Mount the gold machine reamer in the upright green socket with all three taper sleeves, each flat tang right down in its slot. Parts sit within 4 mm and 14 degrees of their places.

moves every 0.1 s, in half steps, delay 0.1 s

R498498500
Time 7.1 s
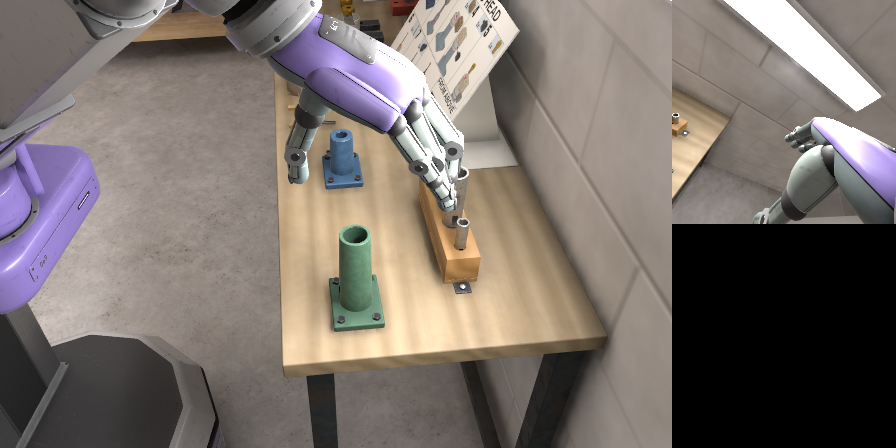C542 R501576347500600500599500487093t515490622i521603619m504605623r487605619l472601598e457540360

hold
Ri501500500r500493502l500498501
Ri502500500m501500500r500464501l501481507
Ri502500500m502500500r501442485l504457503
Rm502500500r503439464l509440482
Rr504461462l509451468
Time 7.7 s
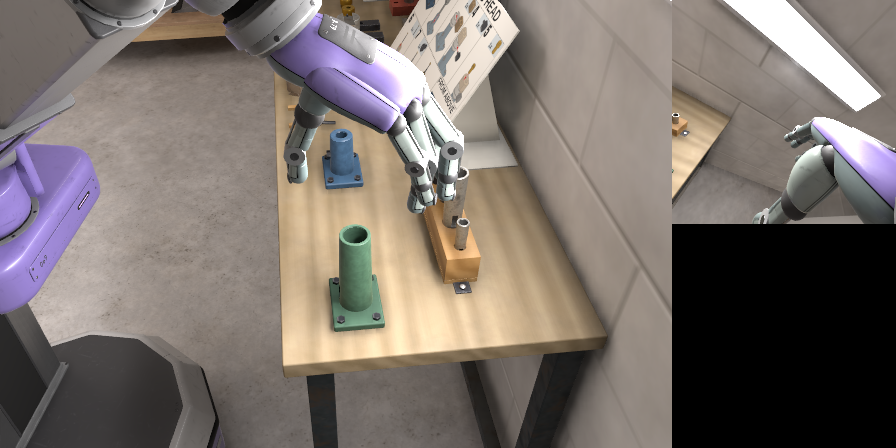C542 R501576347500600500599500487093t515490622i523603619m505605623r487559615l474571605e457540360

Rr503483472l507474470
Rl503492483
hold
R503506512500504500500t500504500i500497501m500496500r500500497
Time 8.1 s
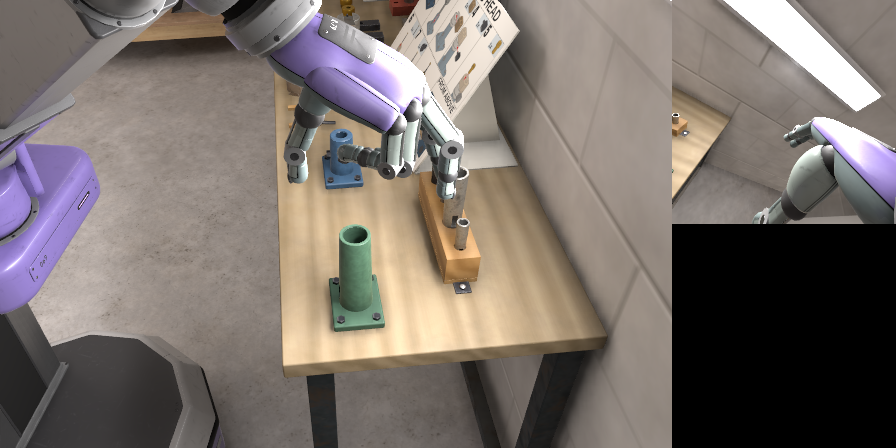C542 R501576347500600500599500487093t515490622i523603619m506605623r491531580l481533572e457540360

R511518531500508500500t500507500i500494502m500493500l501500499
R521532554500514500500t500510500i500491503m500490500
R529544574500518500500t500511500i500492502m500489500
R536552585500522500500t500511500i500491502m500489500
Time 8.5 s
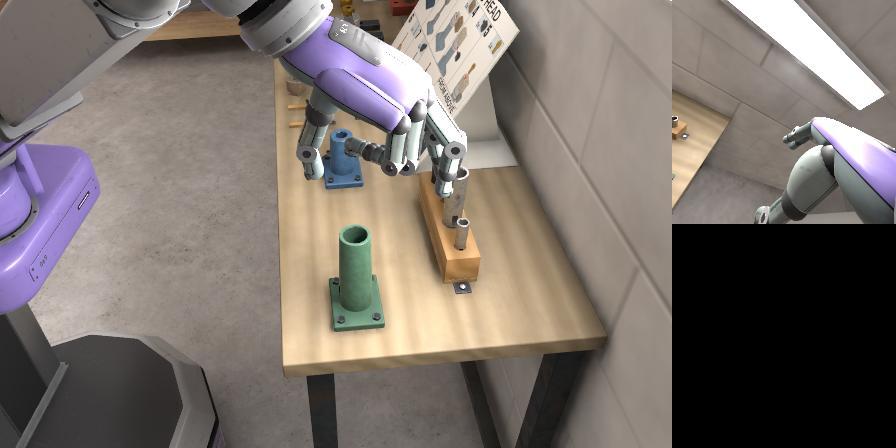C542 R504581355500600500598500480083t515498622i523596621m506597623r491531579l482532571e460546370

R536556591500524500500t500511500i500491501m500489500
R536554591500524500500t500510500i500490501m500489500
R536554591500524498500t500507500i500489500m500489500
R536556591500524498500t500506500i500489500m500495500
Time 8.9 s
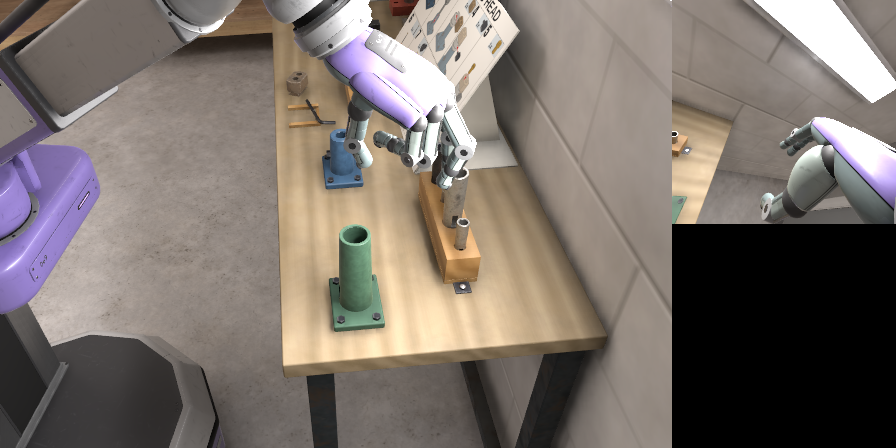C542 R512592373500600500593501464058t515511622i523585623m506583623r491531579l482532571e466557391

R536554589500524500500t500505500i500496500m500495500
R536556591500524500500t500506500i500496500m500496500
R536554591500524500500t500500499i500497500m500496499r500500499
R536556591500524500500t501515496i499487498m500488497r500499496l501499497
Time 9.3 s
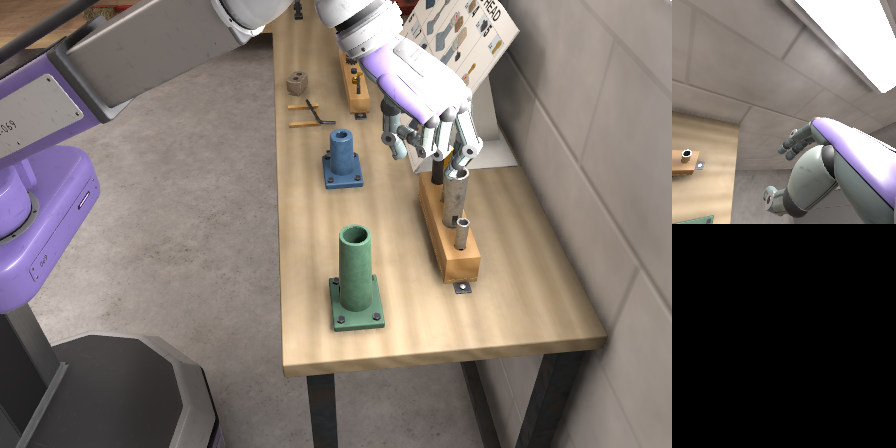C542 R521605394500600500584500446043t515518622i523576623m506576623r491532579l482532571e474567410

R536554589500524500500t500498500i500499500m500499500r500500499l501500500
R536556589500522500500t500499501m500502501l500500501
R534554587500522500500t499495502i501506501l500501502
R536554589500524500500
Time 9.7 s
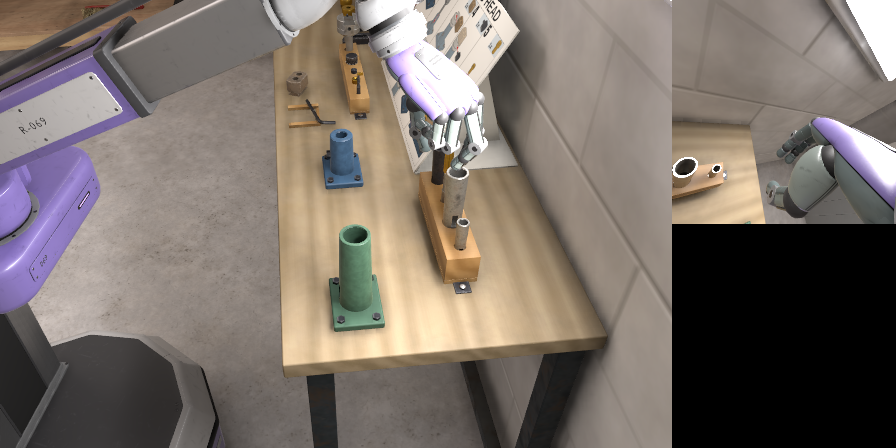C542 R528616409500600500576500435039t515520622i523574623m506574623r491531578l482532570e482577429

R534552587500526498500t500501500
R531548576500524498500
R521540556502520500500
R516536539502514500500
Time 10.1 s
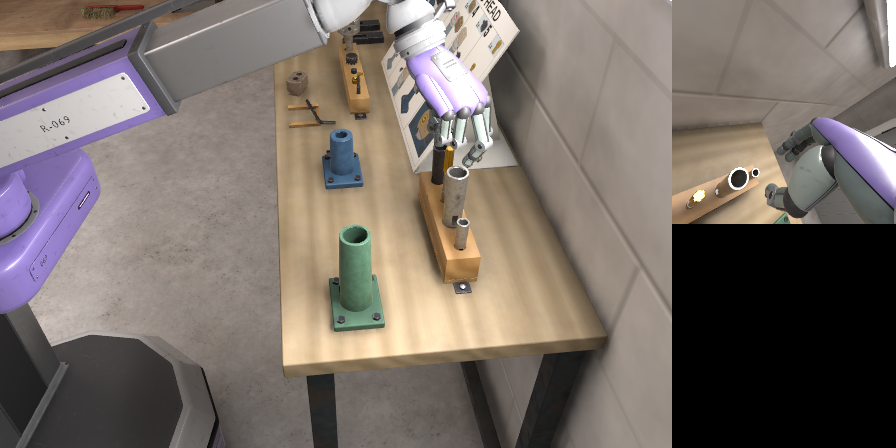C542 R535626426500600499563499423040t515520622i524575623m506575623r491532578l482532570e491585445

R508532525500512500500
R503526514500508500500
hold
hold
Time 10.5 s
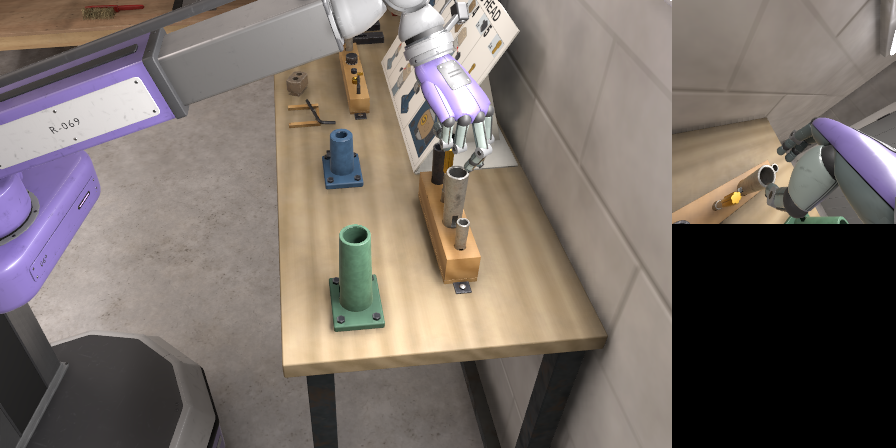C542 R537633431500600500557500418040t515520622i524575623m506575623r491532578l482532570e493590450

hold
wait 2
R498496498
R498496496
hold
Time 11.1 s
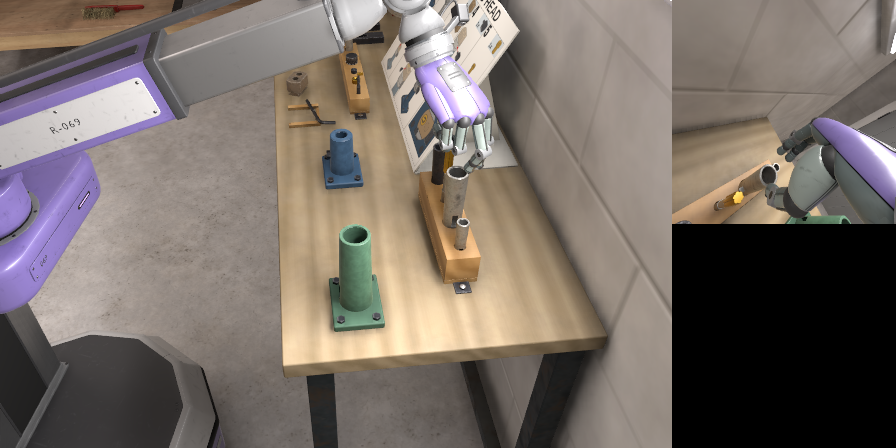C542 R536632431500600500557500418040t515520622i524575623m506575623r491532578l482532570e493589449

hold
hold
R496510500t500502500i500498500m500498500
R496524500t500505499i500496499m500497499l501500500
R496536500t500502500i500498500m500499500
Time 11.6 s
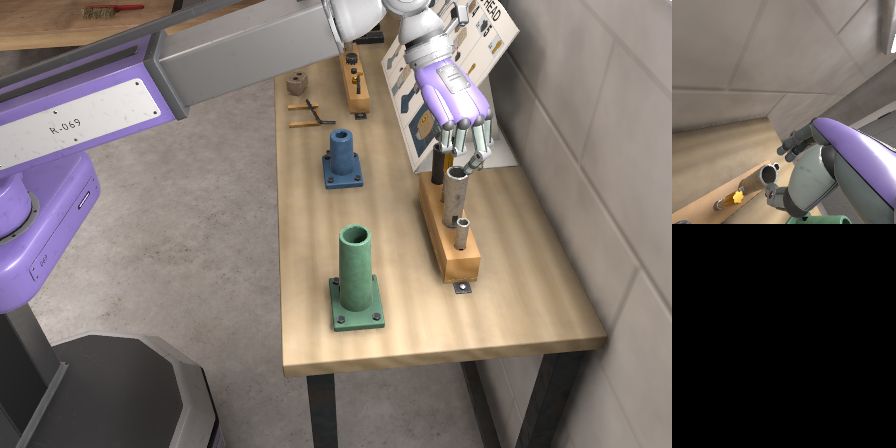C542 R536635431500600500557500418037t515522622i524573623m506573623r491532578l482532570e493591449

R498538500
R498532502
R498526502
R498516500
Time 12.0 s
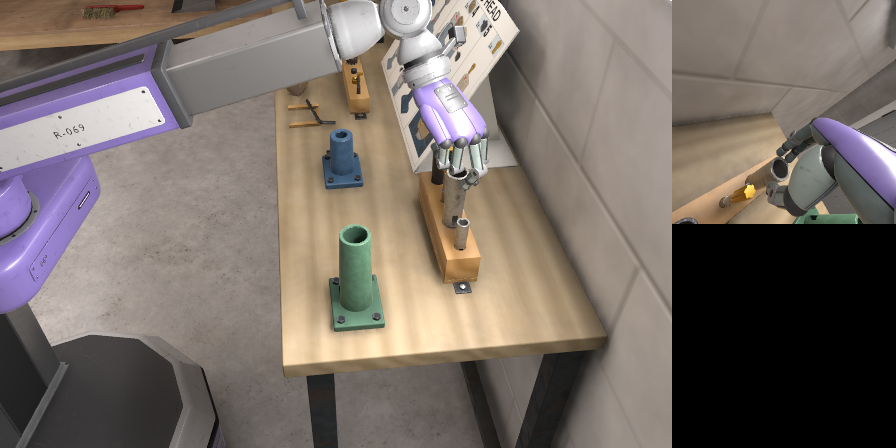C542 R536642431500600500557500418036t515522622i524573623m506573623r491532578l482532570e493597450

hold
hold
Rt500501500i500497500m500498500
Rt500505500i500494500m500495500
Ri500494500m500495500
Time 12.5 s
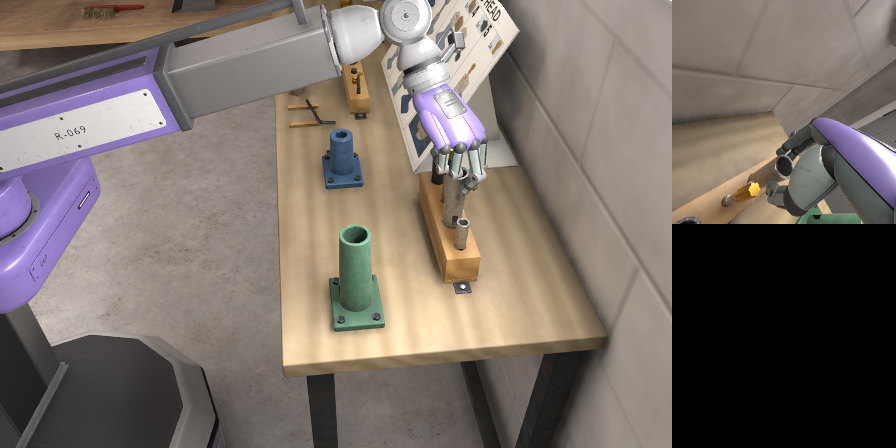C542 R536643431500600500557500418033t515523622i524570623m506571623r491532578l482532570e493598450

Rt500505500i500493500m500495500
Rt500501500i500497500m500495500
Rt500499500i500499500m500495500
Rt500507498i499495499m500498499
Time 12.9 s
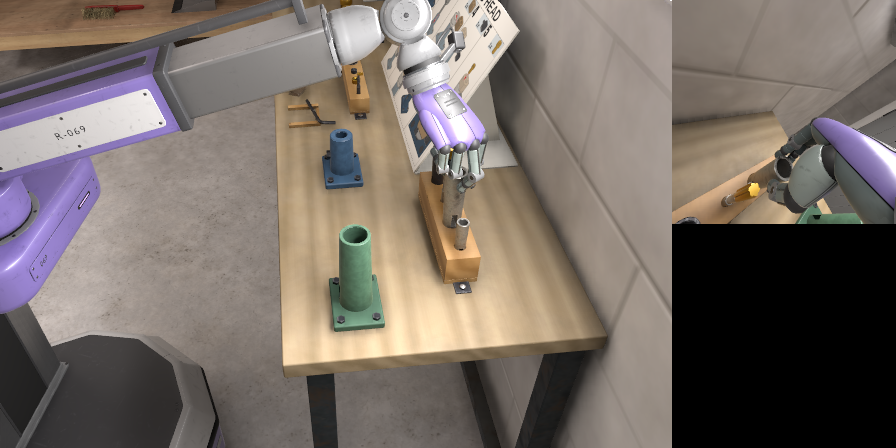C542 R536643431500600500557500418028t515524623i524567623m506567623r491532578l482532570e493598450

Rt501515496i499492499m500496498r500499496l501499497
R498494498l502499496
R498476498i499492498m500495498r500499496
R498454498r500499496l502500496
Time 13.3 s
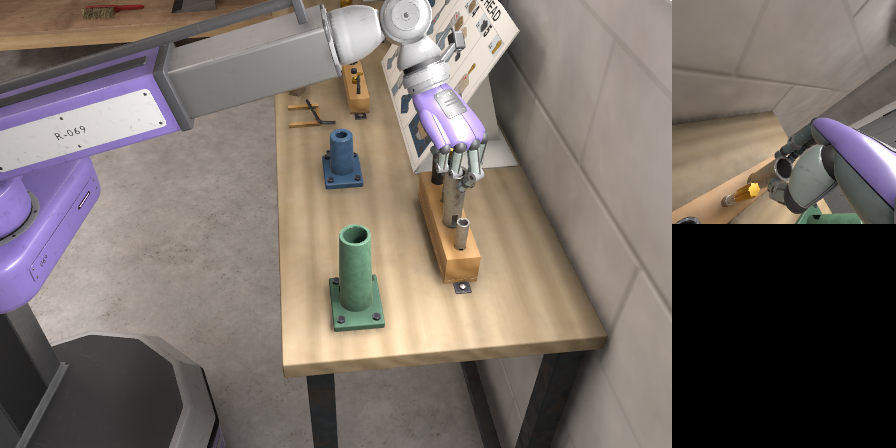C542 R536642431500600500557500418025t515526622i524566623m506567623r492531575l483531566e493597450

R496430498500498500500t502515495i499491498m500494497r500499496l501499496
R496420498500492500500t502517495m500493497r500499496l501499496
R491422493500480500500t503518494i498490498r500499496l501499496
R485434487500468500500r500499496l501500497
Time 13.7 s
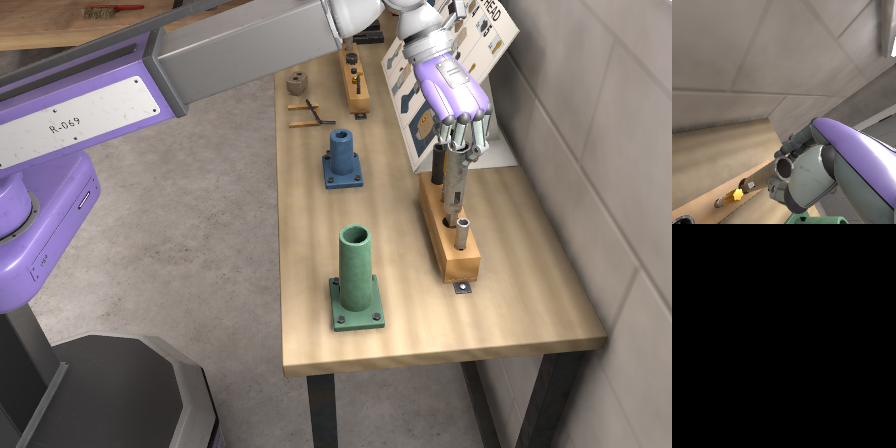C542 R536627431500600500563500422025t515527622i524566623m506567623r492529571l484530561e491585449

R478454482500462500500r500499496
R476470480500460500500t502517495r500499496l500500498
R472476476502458500500
R465474473502458498500r500500496l500501499
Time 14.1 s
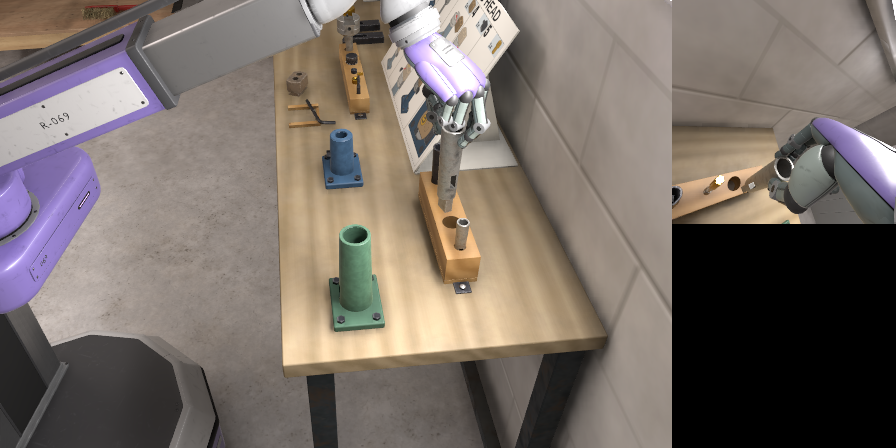C542 R532621428499600500581500442025t515527622i524566623m506567623r492528567l483530558e483580440

R461472471500460498500
R461472469500460500500
R463474467500460500500
R461474469502460500500r500500497l501500500
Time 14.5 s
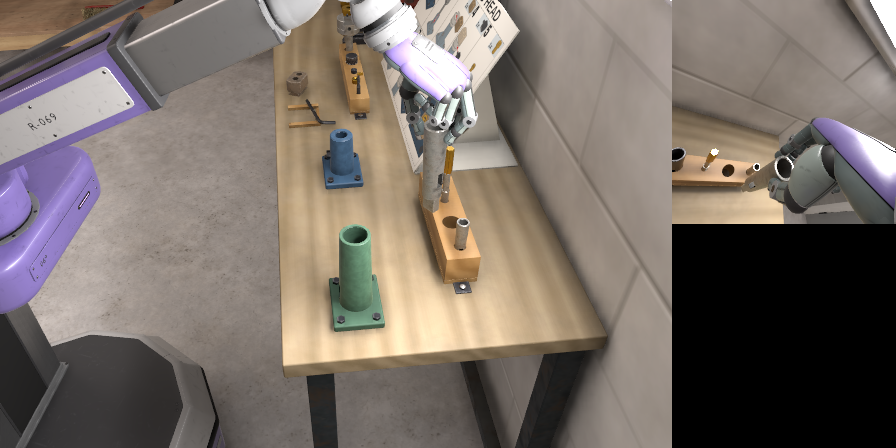C542 R524616422500600500595500468025t515527622i524566623m506567623r492529565l483531557e474576429

R461472469500460500500
R461472469500460500500
R463474469500460500500
R463476471502460500500
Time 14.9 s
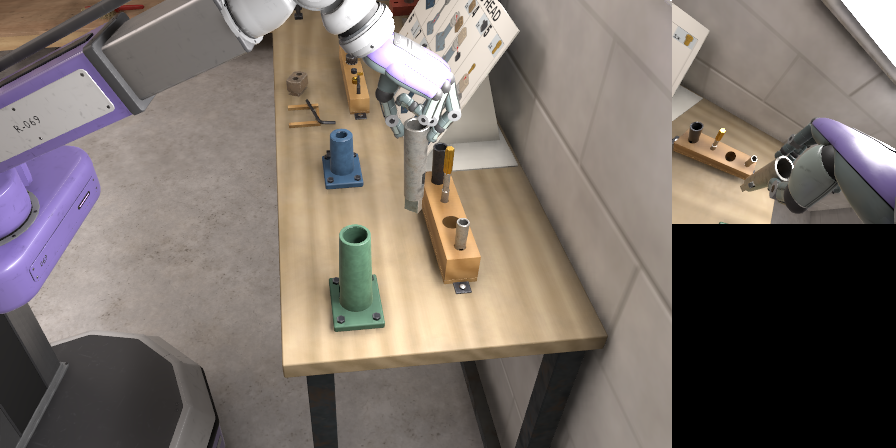C542 R517612416500600500600499495025t515527622i524566623m506567623r492528564l483531556e467573418

R468480475502460502500
R470482477500460502500
R472484476500462500500
R467484473500462500500
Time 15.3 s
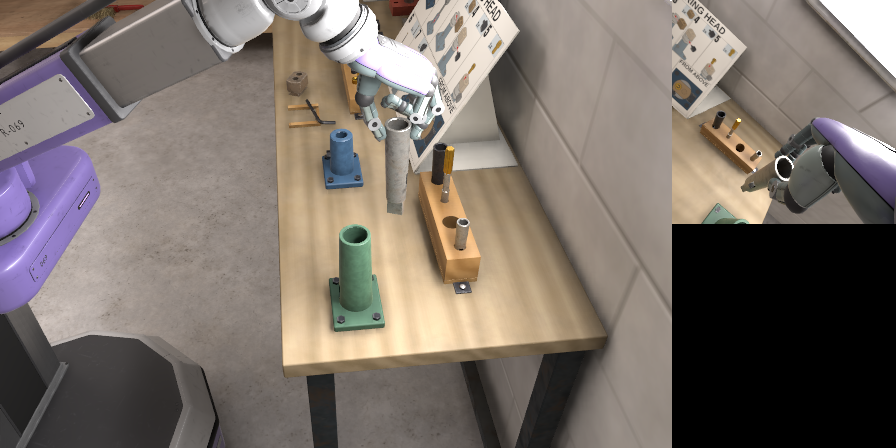C542 R511609411500600500597500523025t515527622i524566623m506567623r492528564l483531556e463570407

R461486469500464500500
R457488466500466500500
R457492466502468502500
R463496469500472502500
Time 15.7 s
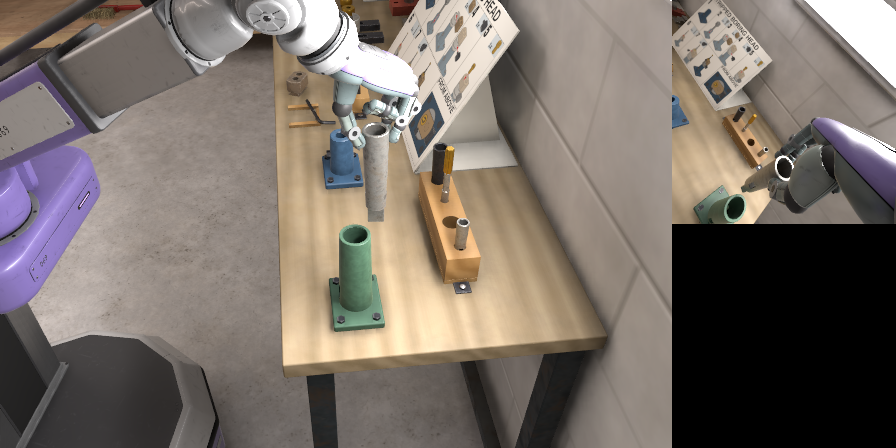C542 R503607405501600500589499546025t515527622i524566623m506567623r492528564l483531556e459569397

R472498478500478502500
R481500486500482500500
R489498491
hold
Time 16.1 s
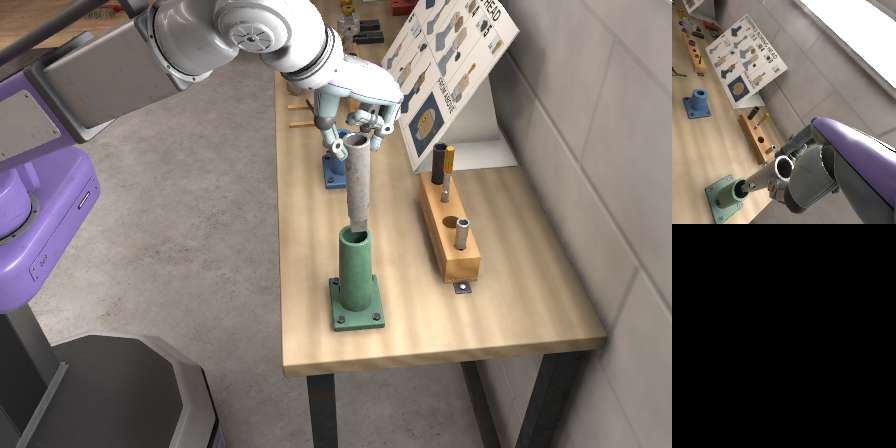C542 R499607401501600500582499557025t515527622i524566623m506567623r492528564l483531556e458569391

R498496500
hold
hold
hold
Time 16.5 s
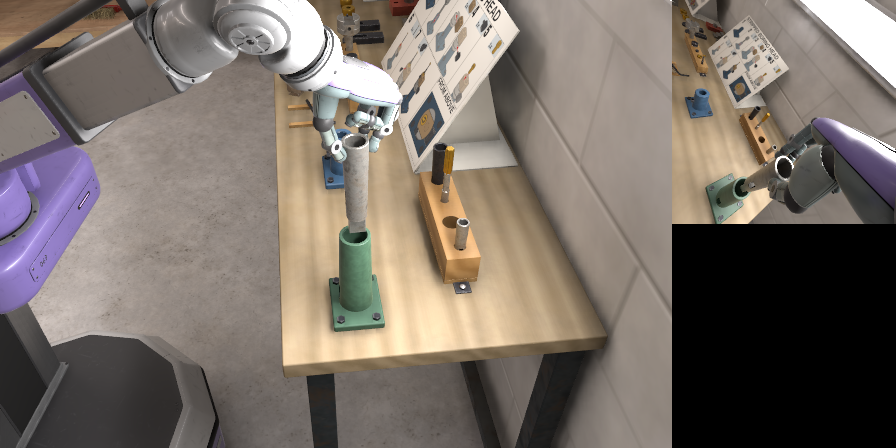C542 R499607401500600500582500557025t515527622i524566623m506567623r492528564l483531556e458569391

hold
R498498500
hold
hold
